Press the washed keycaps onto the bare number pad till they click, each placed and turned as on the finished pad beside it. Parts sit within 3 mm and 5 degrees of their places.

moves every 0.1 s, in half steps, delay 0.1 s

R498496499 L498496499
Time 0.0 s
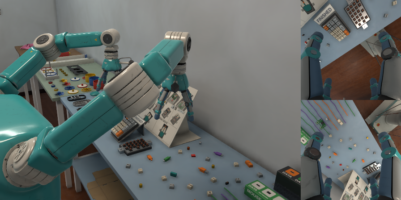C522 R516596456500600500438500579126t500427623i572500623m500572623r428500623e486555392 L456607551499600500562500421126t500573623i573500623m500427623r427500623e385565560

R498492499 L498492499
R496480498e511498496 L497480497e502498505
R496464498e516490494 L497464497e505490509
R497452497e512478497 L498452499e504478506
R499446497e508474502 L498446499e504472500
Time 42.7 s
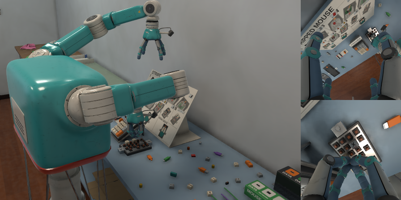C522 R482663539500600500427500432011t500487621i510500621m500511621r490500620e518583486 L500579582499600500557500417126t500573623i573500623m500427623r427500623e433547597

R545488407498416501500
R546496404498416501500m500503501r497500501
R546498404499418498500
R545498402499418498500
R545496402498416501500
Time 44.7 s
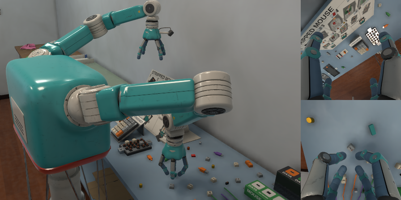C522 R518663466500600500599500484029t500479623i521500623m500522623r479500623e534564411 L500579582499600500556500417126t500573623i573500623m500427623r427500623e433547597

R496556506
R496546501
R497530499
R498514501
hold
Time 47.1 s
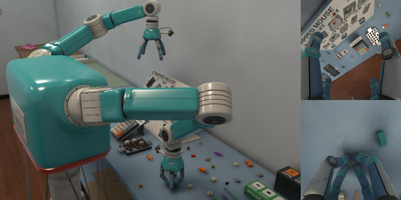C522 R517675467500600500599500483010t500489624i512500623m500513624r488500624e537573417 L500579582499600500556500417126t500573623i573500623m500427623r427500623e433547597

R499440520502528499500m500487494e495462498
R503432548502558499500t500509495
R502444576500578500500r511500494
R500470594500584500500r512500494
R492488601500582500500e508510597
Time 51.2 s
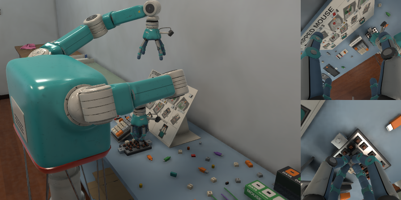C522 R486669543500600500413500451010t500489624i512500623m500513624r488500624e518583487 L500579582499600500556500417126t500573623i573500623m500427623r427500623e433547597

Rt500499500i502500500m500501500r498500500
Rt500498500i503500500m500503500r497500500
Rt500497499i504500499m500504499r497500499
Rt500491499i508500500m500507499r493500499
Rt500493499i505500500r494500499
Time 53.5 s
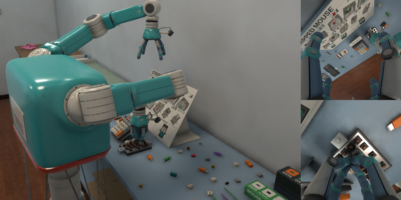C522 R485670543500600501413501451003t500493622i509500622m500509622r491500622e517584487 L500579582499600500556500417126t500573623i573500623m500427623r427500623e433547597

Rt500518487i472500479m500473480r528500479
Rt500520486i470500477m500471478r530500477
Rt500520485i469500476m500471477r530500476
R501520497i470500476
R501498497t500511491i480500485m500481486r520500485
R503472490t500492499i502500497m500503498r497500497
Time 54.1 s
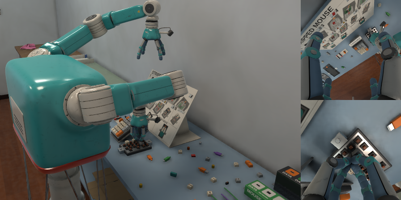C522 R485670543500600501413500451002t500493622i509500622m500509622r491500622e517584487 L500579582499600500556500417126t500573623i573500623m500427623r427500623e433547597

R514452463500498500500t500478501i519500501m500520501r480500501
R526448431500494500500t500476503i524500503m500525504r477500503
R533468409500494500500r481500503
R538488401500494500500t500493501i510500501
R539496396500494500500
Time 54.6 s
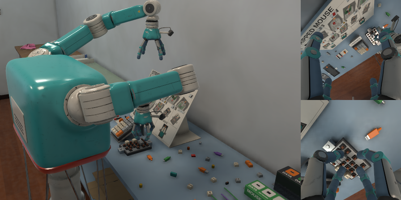C522 R491661530500600500414500449042t500472623i527500623m500527623r473500623e526575475 L500579582499600500556500417126t500573623i573500623m500427623r427500623e433547597

R539498396500494500500e537476414
R539498396498494501500
R537496399
R539496396499496498500
R540498396499494498500
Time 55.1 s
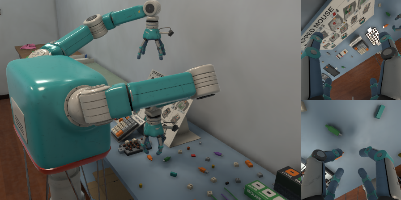C522 R502661502500600500417500444048t500469623i531500623m500531623r470500623e537570450 L500579582499600500557500417126t500573623i573500623m500427623r427500623e433547597

R540498396498494501500e503480392
R542496399498494501500
R547496402500494500500
R553498402500494500500
R551496402498494501500
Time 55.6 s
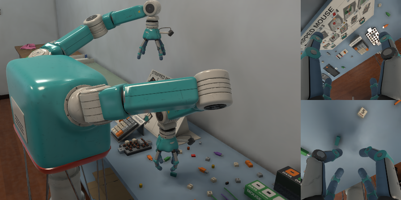C522 R514660473500600500420500440048t500469623i531500623m500531623r469500623e536565418 L500579582499600500556500417126t500573623i573500623m500427623r427500623e433547597

R544496401498496501500e456484397
R536496395499496498500e445486397
R528496396499494498500e439492403
R516498411498494501500
R509498433
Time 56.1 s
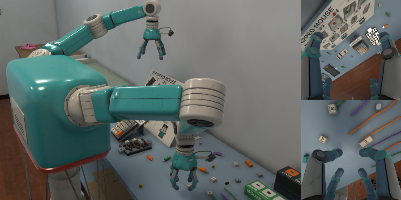C522 R526660446500600500423500436048t500469623i531500623m500531623r469500623e523562388 L500579582499600500556500417126t500573623i573500623m500427623r427500623e433547597

R504496464500498500500
hold
R500498500
R500498500
R500502500
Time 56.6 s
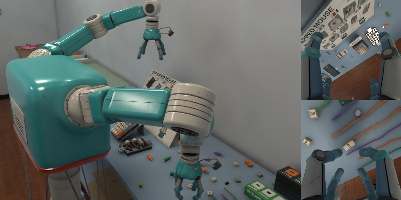C522 R527660437500600500425500434048t500469623i531500623m500531623r469500623e516562380 L500579582499600500556500417126t500573623i573500623m500427623r427500623e433547597

R505518502500508500500
R512538504500514500500
R515552505499516498500
R512556504499514498500
R505546502500508500500
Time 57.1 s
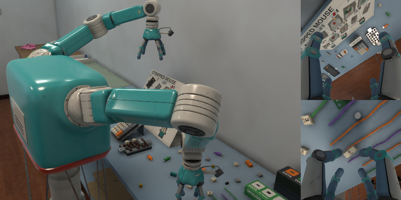C522 R529668437500600500419500441048t500469623i531500623m500531623r469500623e521565385 L500579582499600500556500417126t500573623i573500623m500427623r427500623e433547597

R500530500
R500514500
hold
hold
hold
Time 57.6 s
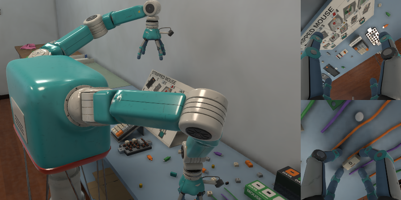C522 R530676438500600500417500444048t500469623i531500623m500531623r469500623e525568389 L500579582499600500556500417126t500573623i573500623m500427623r427500623e433547597

Rt500505500i495500500m500495500r505500500
hold
Rt500505500i495500500m500495500r505500500
Rt500505500i495500500m500495500r505500500
Rt500505500i495500500m500495500r505500500
Rt500505500i495500500m500495500r505500500
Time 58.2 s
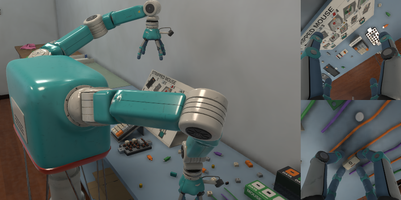C522 R530676438500600500417500444035t500476623i525500623m500525623r475500623e525568389 L500579582499600500556500417126t500573623i573500623m500427623r427500623e433547597

Rt500505500i495500500m500495500r505500500
Rt500505500i500500499m500495500r501500500
Rt500505500i500500499m500495500
Rt500505500m500495500r500500499
Rt500505500m500495500
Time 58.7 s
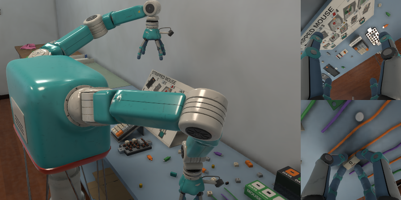C522 R530676438500600500417500444021t500484623i524500623m500518623r477500624e525568389 L500579582499600500556500417126t500573623i573500623m500427623r427500623e433547597

Rt500505500i500500501m500494500
Rt500505500i500500501m500494500
Rt500505500m500499500
Rt500503498i495500498m500494497r505500499
Rt500506495i489500495m500489493r510500496
Rt500506495m500487493r511500496
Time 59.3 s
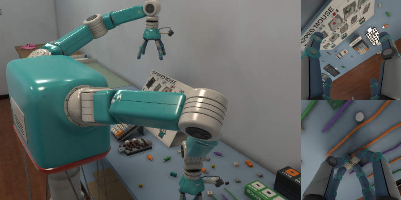C522 R530676438500600500417500444012t500489624i524500624m500515624r477500623e525568389 L500579582499600500556500417126t500573623i573500623m500427623r427500623e433547597

Rm500489494r509500496
Ri492500497
hold
hold
R498474501
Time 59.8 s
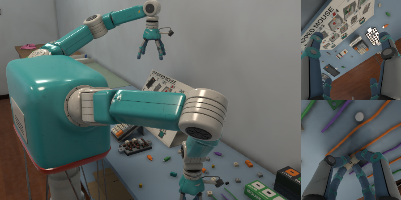C522 R530676438500600500417500444011t500489622i522500623m500513623r479500622e525568389 L500579582499600500556500417126t500573623i573500623m500427623r427500623e433547597

R500448506
R507432530502502499500
R513432557
R519456580500502500500
R519482597
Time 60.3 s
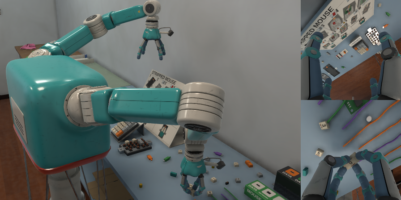C522 R533662447500600500417501445010t500489622i522500623m500513623r479500622e523564389 L500579582499600500556500417126t500573623i573500623m500427623r427500623e433547597

R508494604500502500500
R492496601
R480496601500502500500
R471496600500502500500e527508597
R461496597502502499500e519506597
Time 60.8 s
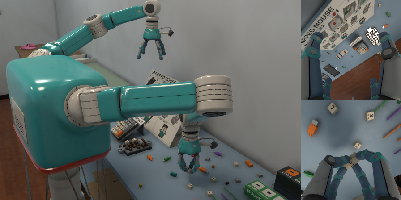C522 R532661475500600499416499446010t500489622i522500623m500513623r479500622e535566413 L500579582499600500556500417126t500573623i573500623m500427623r427500623e433547597

R454496594502502499500e512508596
R447496588
R441496583502502499500
R434496580
R428496576500502500500
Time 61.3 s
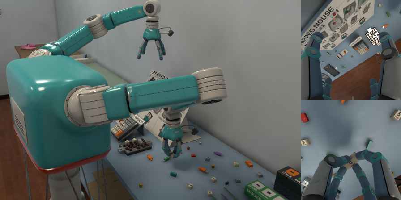C522 R518661500500600500415500448010t500489622i522500623m500513623r479500622e538569439 L500579582499600500556500417126t500573623i573500623m500427623r427500623e433547597

R424496571500502500500e481506592
R420498568502502499500
R417498565502502499500
R415496559500502500500
R412496556500502500500
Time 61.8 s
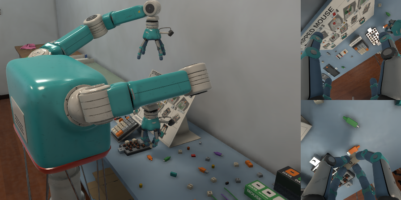C522 R496661519500600500414500449010t500489622i522500623m500513623r479500622e532572464 L500579582499600500556500417126t500573623i573500623m500427623r427500623e433547597

R411496554
R411496552e445510578
R412496550500502500500e442506573
R425496540
R445498529503502501500
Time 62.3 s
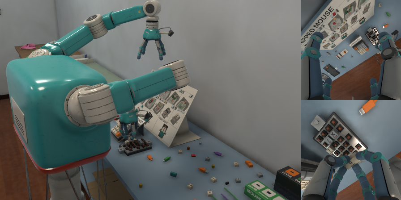C522 R472660534500600499413500451010t500489622i522500623m500513623r479500622e519575485 L500579582499600500557500418126t500573623i573500623m500427623r427500623e433547597

R471498515
hold
R499496498500500500500
R499498498
R499500498
R501512497i493500498m499489494r509500496
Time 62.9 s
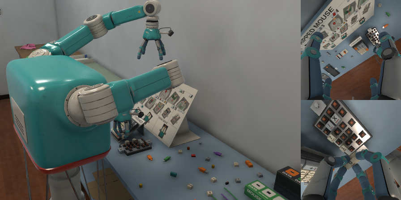C522 R467660537500600500413500451010t500489622i522500623m500513623r479500622e514576491 L500579582499600500556500417126t500573623i573500623m500427623r427500623e433547597

R504526499
R506528498
R503526497
R499520498
R499516498
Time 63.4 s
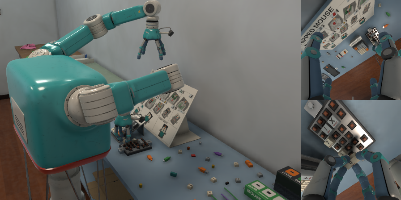C522 R468667536500600500413500451010t500489622i522500623m500513623r479500622e514580491 L500579582499600500556500417126t500573623i573500623m500427623r427500623e433547597

hold
hold
hold
Rt500503499i496500499m500494498r504500499
Rt500499500i499500500m500499500r501500500
Rt500498500i502500500m500501500r499500500
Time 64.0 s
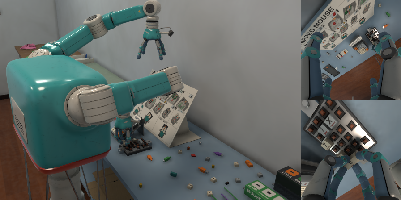C522 R468669536500600500413500451011t500489623i523500623m500513623r479500622e513581491 L500579582499600500556500417126t500573623i573500623m500427623r427500623e433547597

Rt500497500i503500500m500502500r497500500
Rt500497500i504500500m500504500r496500500
Rt500489500i508500500m500511499r492500500
Rt500486500i508500499m500513499r491500500
Ri504500500m500511500r494500500
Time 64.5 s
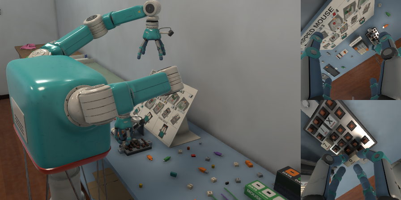C522 R468669536500600500413500451021t500483623i527500623m500518623r474500623e513581491 L500579582499600500556500417126t500573623i573500623m500427623r427500623e433547597

Ri499500500r499500500
Rr502500500
hold
hold
hold
hold
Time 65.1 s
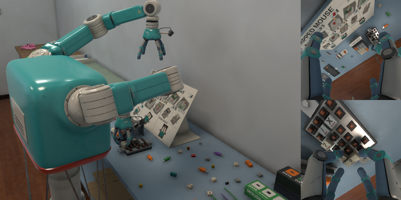C522 R468669536500600500413500451043t500472623i529500623m500529623r471500623e513581491 L500579582499600500556500417126t500573623i573500623m500427623r427500623e433547597

R497490499500504500500t500504500i495500500m500495500r504500500
R497486497500510500500
R499488496t500504501i495500500m500495500
R499492498t500504501i495500500m500494500r504500501
Rt500505500i495500500m500495500r504500501
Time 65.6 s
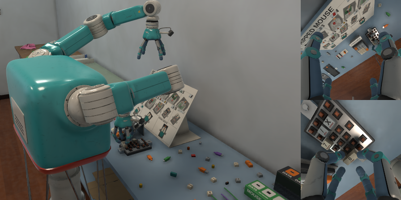C522 R468667536500600500411500455034t500476623i524500623m500524623r475500623e514580491 L500579582499600500556500417126t500573623i573500623m500427623r427500623e433547597

Rt500506500i495500500m500494500r504500501
Rt500506500i495500500m500494500r506500500
Rt500505500i495500500m500494500r506500500
Rt500506500i495500500m500494500r506500500
Rt500506500i495500500m500494500r506500500
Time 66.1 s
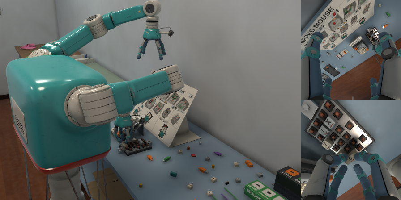C522 R468667536500600500411500455018t500484624i518500623m500516624r481500624e514580490 L500579582499600500556500417126t500573623i573500623m500427623r427500623e433547597

Rt500506500i494500500m500494500r506500500
Ri494500500r507500500
R497504499t500502499i498500499m500498499r503500499
R497508499t500508496i490500494m500489494r511500494
R500510500t500501500i498500500m500499500r503500500
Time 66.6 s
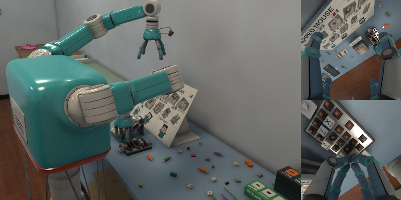C522 R468668536500600500411500455005t500491623i511500623m500509623r489500623e514580491 L500579582499600500556500417126t500573623i573500623m500427623r427500623e433547597

R500508500i499500501r501500501
R499504498499496498500t500498501m500502501r500500501
R499506498499490498500
R499512498
R499520498
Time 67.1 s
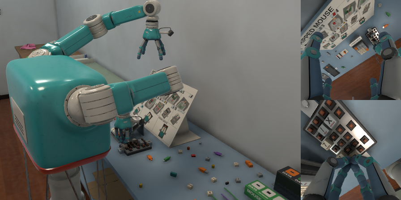C522 R468669536500600500413501451003t500491623i509500623m500508622r492500623e513581491 L500579582499600500556500417126t500573623i573500623m500427623r427500623e433547597

R499526498i500500501m500501501r499500501
R499530498
hold
Rm500502502
Ri500500502r499500502
Rr498500502
R499526496t500495500i505500502m500508502r493500502
R499506496t500487500i515500502m500517502r483500502
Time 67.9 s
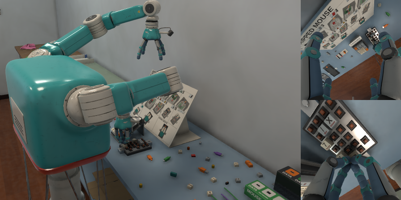C522 R468669536501600500413501451003t500491623i509500622m500508622r492500622e513582491 L500579582499600500556500417126t500573623i573500623m500427623r427500623e433547597

R504482492498498501500i517500502m500520502r481500502
R521458475500494500500t500487501i518500502m500516501r480500502
R541448455502492499500t500496500i507500500m500504500r493500500
R556466437500492500500i499500499m500498499r502500499
R565486429498490501500t500501500m500496499
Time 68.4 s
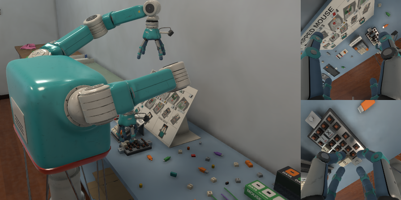C522 R474662529500600500415501447034t500478623i525500624m500525624r473500624e519576486 L500579582499600500556500417126t500573623i573500623m500427623r427500623e433547597

R570496425500490500500e552478421
R570496423500490500500i498500500m500498500r503500500e546478417
R568496424500490500500e539480415
R568496424498492501500r501500500
R570496425498492501500
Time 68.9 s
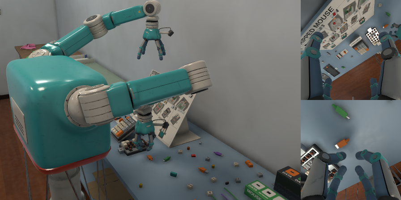C522 R494661508500600500420500439029t500478623i522500623m500521623r479500623e532570463 L500579582499600500557500417126t500573623i573500623m500427623r427500623e433547597

R570496423499490498500
R568496424499490498500
R569496426500490500500e507482404
R570498423498490501500e500482408
R570496423498490501500e494486408
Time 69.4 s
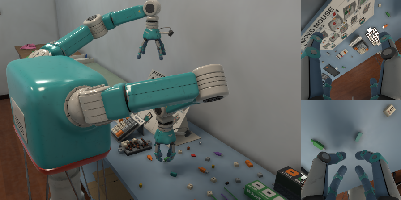C522 R513660488500600500426500432029t500478623i521500623m500521623r479500623e538566436 L500579582499600500556500417126t500573623i573500623m500427623r427500623e433547597

R570496423500492500500e488490409
R567496426499492498500e484492416
R554496439499492498500e485494435
R539498456500494500500e487496454
R521498477500496500500
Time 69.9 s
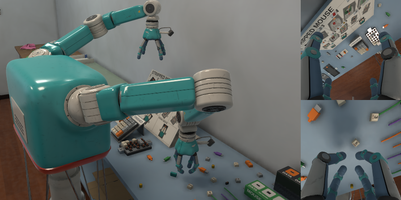C522 R531660469500600500432500427029t500478623i521500623m500521623r479500623e534563412 L500579582499600500556500417126t500573623i573500623m500427623r427500623e433547597

hold
R500496500
hold
R499500498
R504520499
R508540497
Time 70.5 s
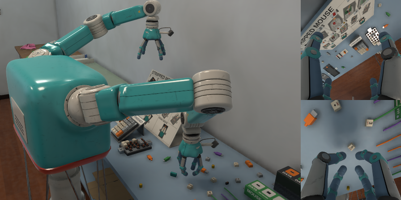C522 R533661467500600500433500426029t500478623i521500623m500521623r479500623e533562409 L500579582499600500556500417126t500573623i573500623m500427623r427500623e433547597

R508554497500498500500
R506556498
R502546499
R500530500
R500514500
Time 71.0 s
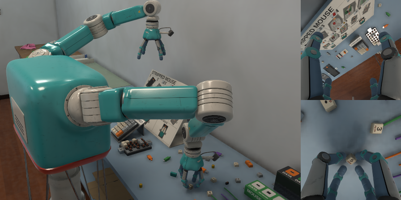C522 R535675467500600500433500425029t500478623i521500623m500521623r479500623e536571414 L500579582499600500556500417126t500573623i573500623m500427623r427500623e433547597

hold
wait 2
R499498498t500505500i495500500m500495500r505500500
hold
Rt500505500i495500500m500495500r505500500
Rt500505500i494500500m500495500r505500500
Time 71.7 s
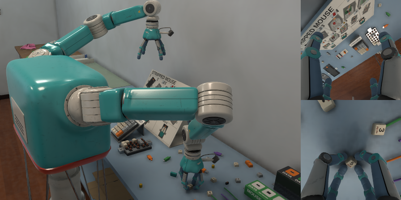C522 R535676467500600500433500426023t500482623i518500623m500518623r481500623e537572414 L500579582499600500556500417126t500573623i573500623m500427623r427500623e433547597

Rt500505500i494500500m500495500r505500500
Rt500505500i494500500m500495500r505500500
Ri494500500r506500500
Rt500503498i494500497m500495497r505500497
Rt500506496i489500493m500489494r510500494
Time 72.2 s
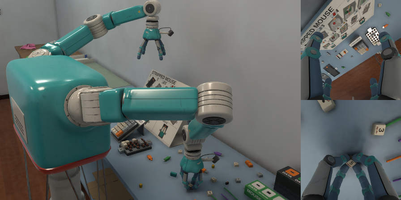C522 R535676467500600500433500426013t500487624i513500625m500514624r486500624e537572414 L500579582499600500556500417126t500573623i573500623m500427623r427500623e433547597

Ri489500493r511500493
hold
Rr510500495
hold
hold
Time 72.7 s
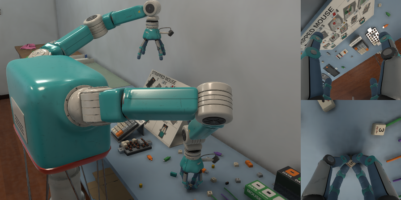C522 R535676467500600500433500426012t500488623i512500623m500513623r487500623e537572414 L500579582499600500556500417126t500573623i573500623m500427623r427500623e433547597

R498472501500498500500e497478497
R496446508500494500500
R491432529500482500500
R488432554500470500500
R480452580498464501500
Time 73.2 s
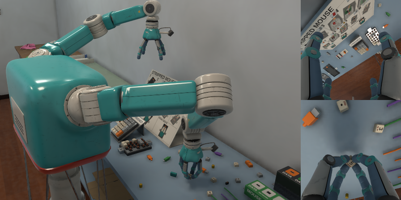C522 R534665471500600500441500419012t500488623i512500623m500513623r487500623e536566414 L500579582499600500556500417126t500573623i573500623m500427623r427500623e433547597

R473480595498462501500
R463494597500462500500e509504595
R455496593500464500500e502502597
R445494588500464500500
R439496584502464499500
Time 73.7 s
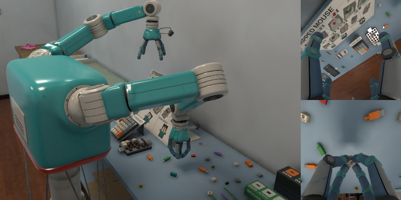C522 R525661497500600499473499404012t500488623i512500623m500513623r487500623e538565437 L500579582499600500557500417126t500573623i573500623m500427623r427500623e433547597

R434496580502464499500
R430496577500464500500
R424496573500462500500
R421496570500462500500e469510584
R417496565502464499500e462504582
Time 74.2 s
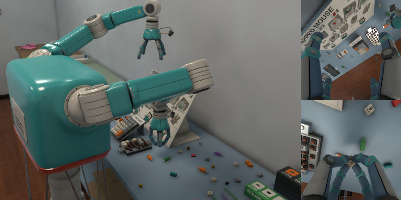C522 R505661518500600500509500400012t500488623i512500623m500513623r487500623e533568461 L500579582499600500556500417126t500573623i573500623m500427623r427500623e433547597

R415496559502464499500
R414498555500464500500
R415496553500464500500
R426496542500470500500
R445496529500478500500
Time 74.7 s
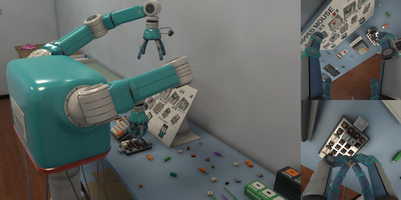C522 R482660534500600500542500409012t500488623i512500623m500513623r487500623e521571482 L500579582499600500556500417126t500573623i573500623m500427623r427500623e433547597

R469498516
hold
hold
hold
R501514502500498500500
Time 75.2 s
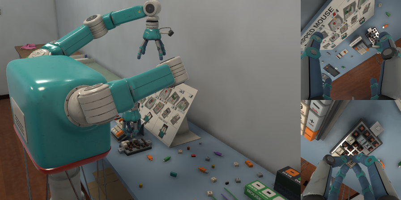C522 R477660537500600500548500412012t500488623i512500623m500513623r487500623e516572487 L500579582499600500556500417126t500573623i573500623m500427623r427500623e433547597

R500532506
R500536506
R501532502
R500526500
R497518499
